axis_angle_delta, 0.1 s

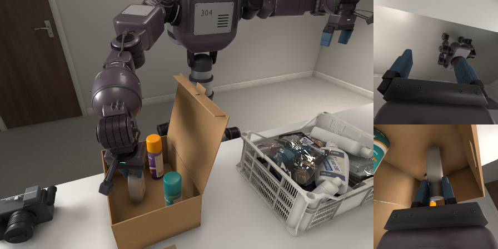R 663 -510 127, -26 13 -96, -44 -90 0, 28. L 478 401 366, 0 0 -100, 0 -100 0, 94. Camera 1145 -537 574, -78 31 -54, 37 93 0

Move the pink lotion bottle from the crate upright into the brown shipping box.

right position: 0.0 0.0 -0.3; gripper: 0.0
left position: 0.0 0.0 0.0
